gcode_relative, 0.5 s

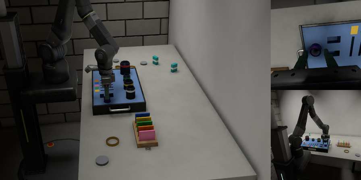R 340 -278 95, 0 -1 -100, 0 100 -1, 46. Base. Camera 314 -1698 903, 11 87 -49, 99 -13 -1

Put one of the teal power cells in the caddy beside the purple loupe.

G91 G1 X68.2 Y62.4 Z56.8 A0.4 B-0.2 C-8.2 S58.8
